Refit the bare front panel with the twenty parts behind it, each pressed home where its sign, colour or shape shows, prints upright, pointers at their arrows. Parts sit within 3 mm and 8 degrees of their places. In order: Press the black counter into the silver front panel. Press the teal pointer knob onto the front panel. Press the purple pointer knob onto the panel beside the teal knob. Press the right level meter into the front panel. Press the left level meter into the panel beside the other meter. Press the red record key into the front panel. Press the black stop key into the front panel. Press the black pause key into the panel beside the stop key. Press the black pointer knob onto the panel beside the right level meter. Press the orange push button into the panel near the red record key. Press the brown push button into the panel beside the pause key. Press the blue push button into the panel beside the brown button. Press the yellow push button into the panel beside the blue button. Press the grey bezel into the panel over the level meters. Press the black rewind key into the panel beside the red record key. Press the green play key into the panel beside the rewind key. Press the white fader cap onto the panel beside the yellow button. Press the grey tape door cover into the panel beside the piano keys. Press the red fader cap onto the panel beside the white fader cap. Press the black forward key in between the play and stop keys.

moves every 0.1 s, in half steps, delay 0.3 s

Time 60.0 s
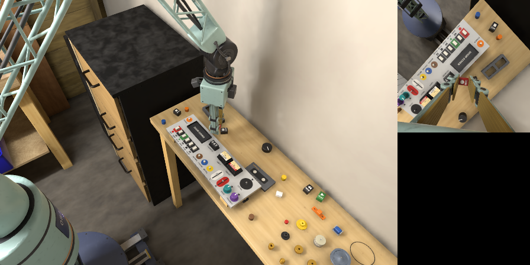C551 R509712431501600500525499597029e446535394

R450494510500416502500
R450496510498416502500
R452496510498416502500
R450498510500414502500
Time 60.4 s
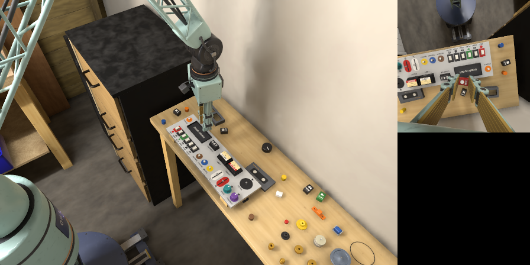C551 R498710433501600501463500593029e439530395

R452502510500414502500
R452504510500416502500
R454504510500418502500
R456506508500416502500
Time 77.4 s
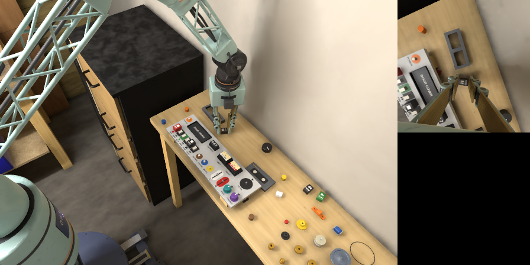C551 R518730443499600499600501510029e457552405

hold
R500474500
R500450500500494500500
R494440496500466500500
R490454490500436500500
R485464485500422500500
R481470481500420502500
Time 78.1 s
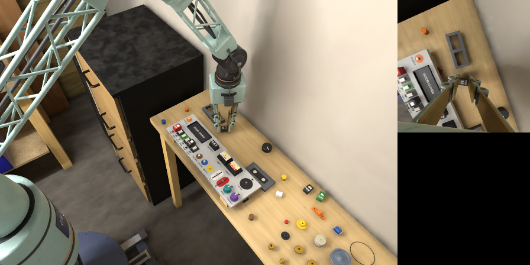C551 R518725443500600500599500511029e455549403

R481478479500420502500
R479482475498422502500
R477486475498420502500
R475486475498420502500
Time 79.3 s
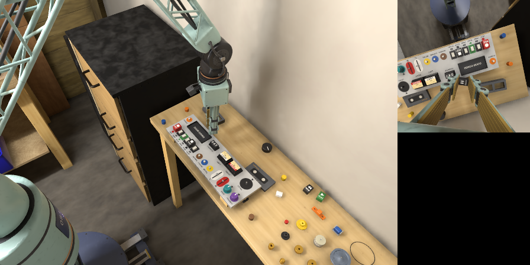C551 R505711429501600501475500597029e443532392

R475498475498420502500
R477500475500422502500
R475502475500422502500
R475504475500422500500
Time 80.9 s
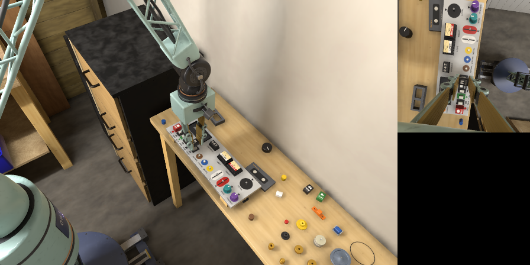C551 R490714413500600500418500443029e439526386

R502518500
R500522500
R500518500
R500512500
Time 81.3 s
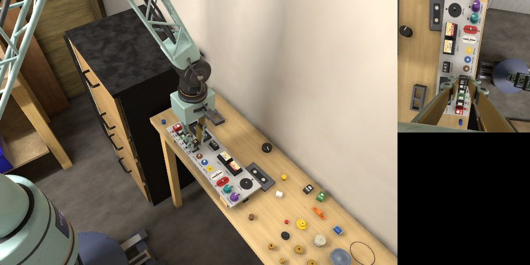C551 R490715413500600500418500442029e439527386

R500510500
R500510500
R500510500
R500510500
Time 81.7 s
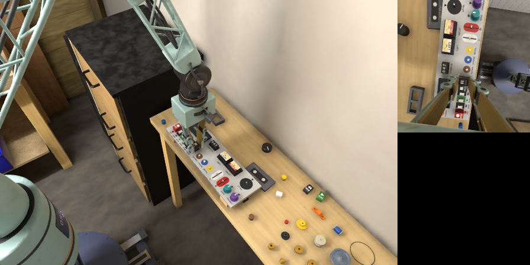C551 R490718413500600500418500442029e442529387

R500510500
hold
hold
R500506500
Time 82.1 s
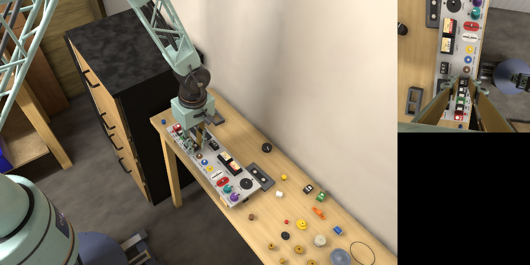C551 R490720413500600500418500442029e443530388

R500512500
R500516500
R502518500
R502524500
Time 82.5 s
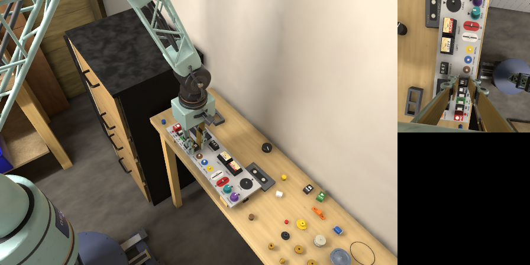C551 R490721413500600500418500442029e443531388

R502528500
hold
hold
R502516500
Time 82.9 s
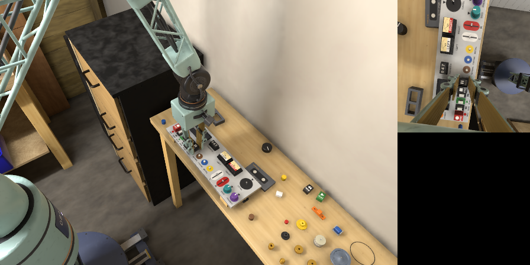C551 R490721413500600501418500442029e444531388

R502504500498500500510
R502500500500500500508
hold
hold
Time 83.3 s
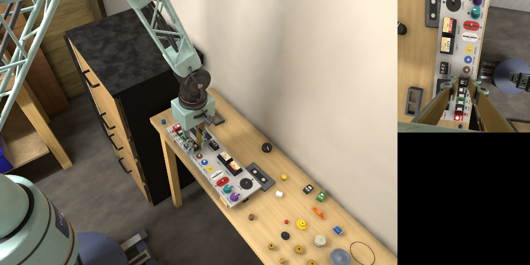C551 R490721413500600500418500442029e444531388

R500496500498500500500
R498476500
R504456500500504500500
R530450503502526498500
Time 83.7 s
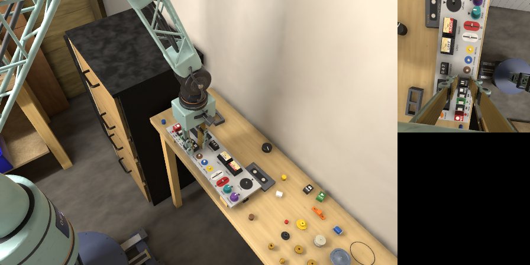C551 R490721413500600501418500442037e444531388

R562456506502552498512
R590470507504562498500
R606482508504562498500
R612492508504562498500
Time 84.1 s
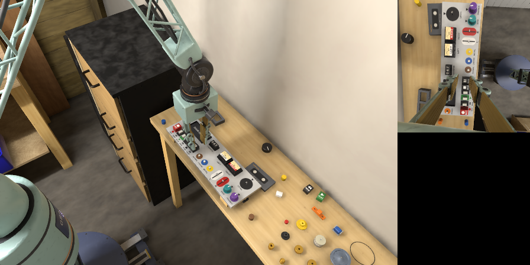C551 R494712414501600501412501453037e439526385

R612496510504560496500
R614498508506558494500
R614502508506558494500
R612508508506560494500
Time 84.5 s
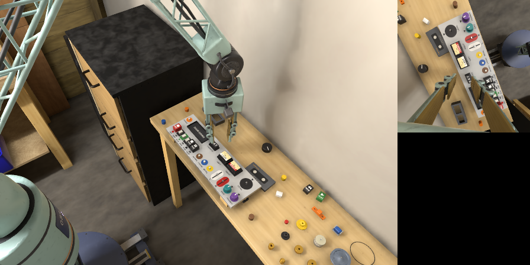C551 R516708416502600503400502498049e446530382

R612510510508560494500
R602514510508556494500
R588518507508552494500
R564522504506544494500
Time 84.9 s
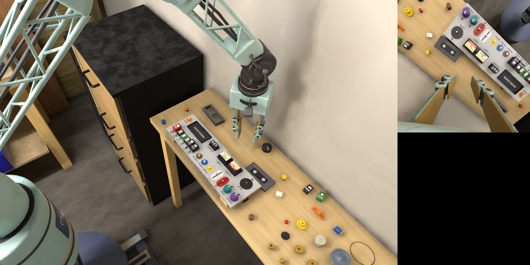C551 R540708417504600505409502541049e457540382

R542522504506536494500
R522518503504522496500
R508510500502510496500
hold
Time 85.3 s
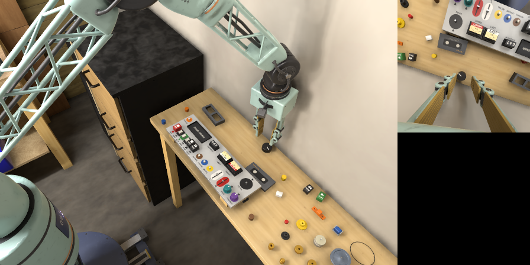C551 R556712418507600507429500570049e467549381

hold
hold
hold
R500522502
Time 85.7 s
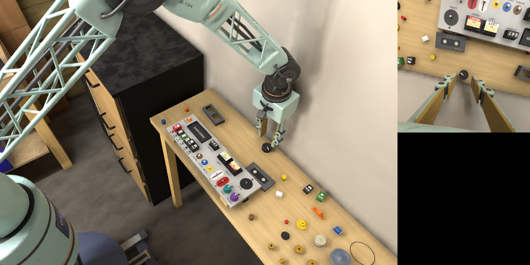C551 R558714419509599508434500575049e468551382

R502542502500502500500
R502556502
R500552500
R500542500
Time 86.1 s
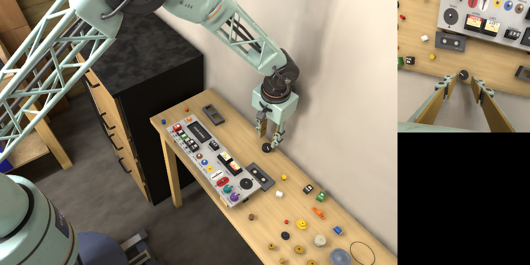C551 R558717419509599508434500575049e469552382

R498532498
R500520500
R500512500
hold
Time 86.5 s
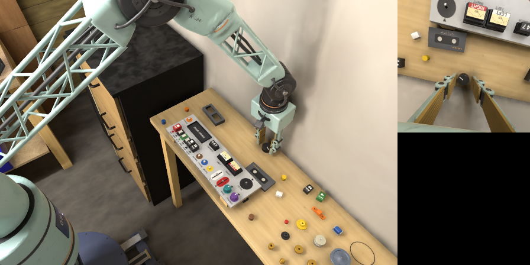C551 R558727419509599508435500576049e473558384

R500502500
R500500500500500500479
hold
hold
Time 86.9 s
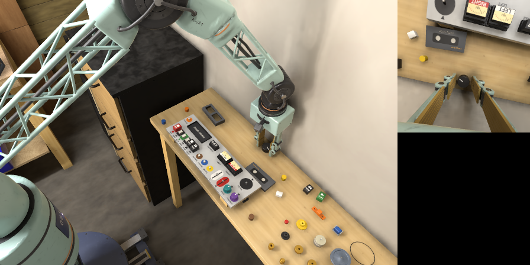C551 R558729419509599508435500576049e474560384

hold
hold
hold
hold
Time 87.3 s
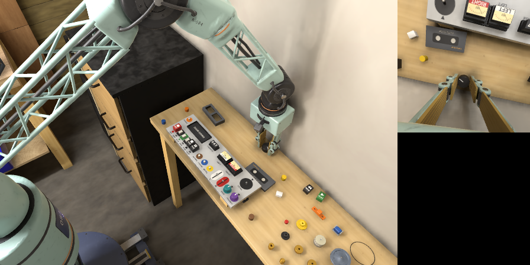C551 R558729419509599508435500576037e474560384

hold
R500474500500498500500
R498446498500492500500
R491430484498468500500
R485436467494440502500
R478450455494428504500
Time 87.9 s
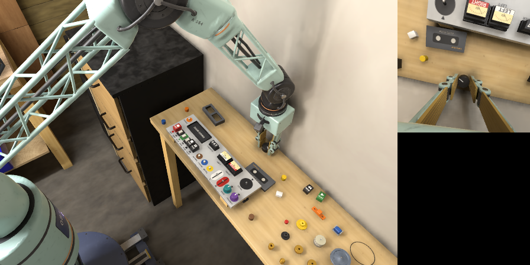C551 R558728419509599508434500575037e474559384

R474464447494426506500
R472476443494428504500
R468484439496428504500
R468486437496428504500
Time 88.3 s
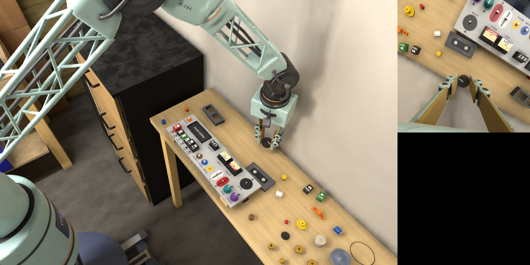C551 R555714413506599508412502547037e468550378

R468490439498430506500
R468494439498428506500
R468498437498428504500
R468502437500426504500
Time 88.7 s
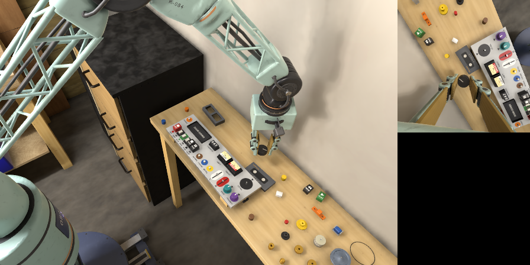C551 R549710400501600507400502495037e465544371

R468504439500426506500
R472510445502428506500
R476514453502434506500
R483516465502446504500
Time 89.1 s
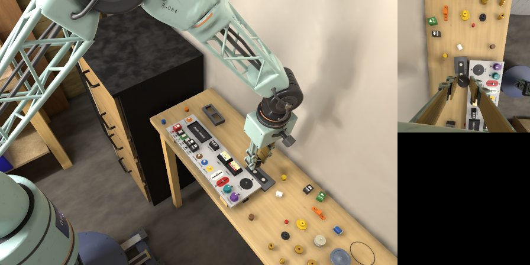C551 R542709387496600506417500444037e464541364

R489516480502458502500
R494510492500474502500
R498506498500486502500
hold
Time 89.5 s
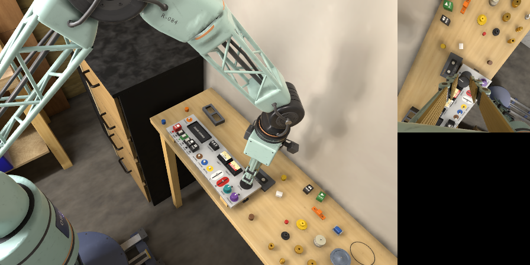C551 R537712377490599505453500412037e466542358

hold
hold
hold
hold
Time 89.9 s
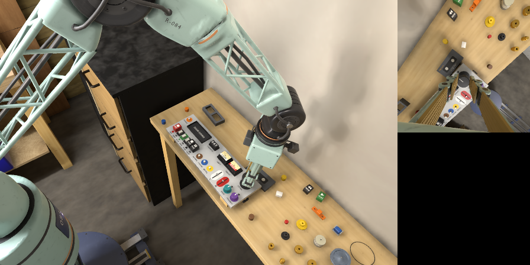C551 R536713376488599504465500406037e467543358

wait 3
R498508500
R498516500500502498500
R498520500
R498516500
R500512500
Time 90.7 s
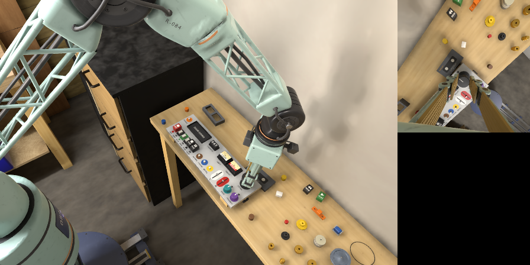C551 R536714376488599504465500406037e467543358

R502512500
R500514500
R500516500
R500510500
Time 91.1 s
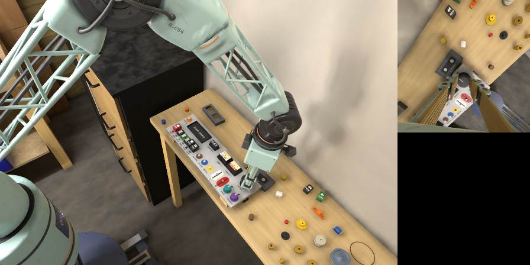C551 R536718376489599505464500407037e469544359

R500506500
hold
hold
R500508500
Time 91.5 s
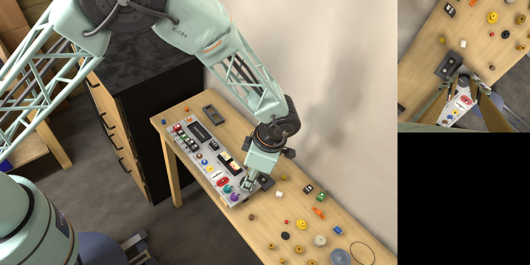C551 R536720376489599505464500407037e470546359

R500512500
R500518500
R500522500
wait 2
R500512500
R500504500498500500510
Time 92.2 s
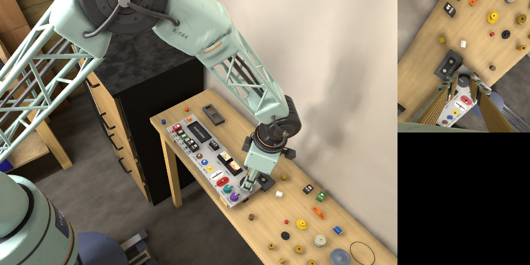C551 R536720376489599505464500407037e471547359

R500502500498500500508
hold
hold
R500494500
R500474500
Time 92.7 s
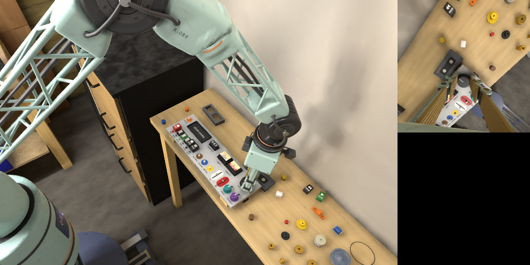C551 R536721376489599504464500407045e470547359

R496454506
R479450533500504498500
R462462567498510498484
R449474590496512498500
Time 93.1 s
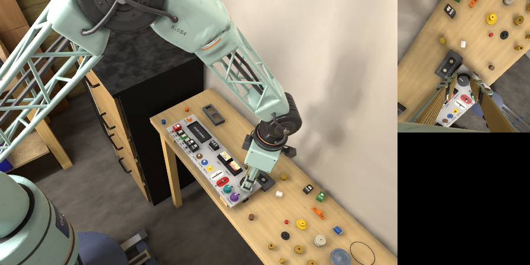C551 R536717376489599504464500407045e469545359

R444484598496510498500
R440490600498508498500
R440494602500508498500
R440496602500508500500
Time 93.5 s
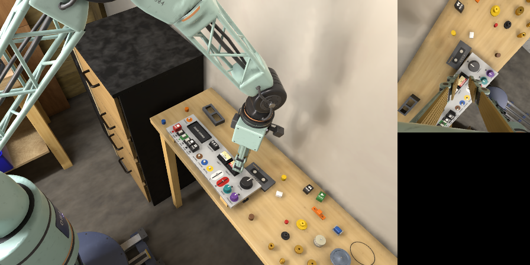C551 R527710391491600503458499409029e460538366

R442496602500508500500
R440500600502508500500
R440500600502508500500
R442502602502508498500
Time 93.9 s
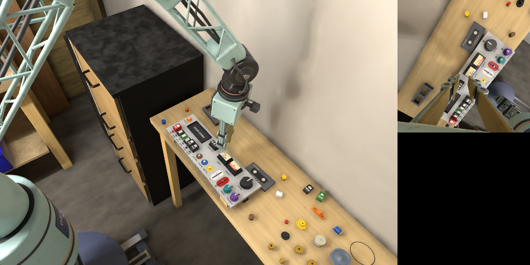C551 R515708412494600501452498412029e451534379

R442502604502508498500
R440504602502508500500
R442506600502508500500
R442510600502508498500
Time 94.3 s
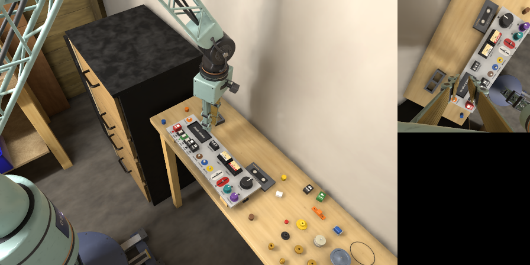C551 R502708434496600501447498415029e443532393

R442510600502508498500
R447512592502508498500
R453516578500508500500
R464518561502508500500
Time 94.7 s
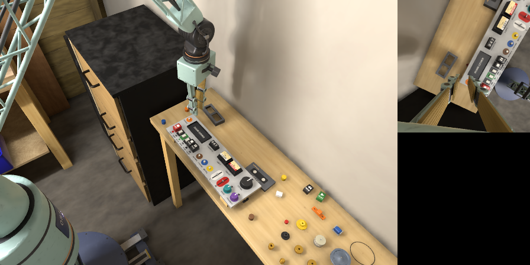C551 R490710455498600500442499419029e435533406

R476518545502506498500
R487514524
R496512510504502500500
hold
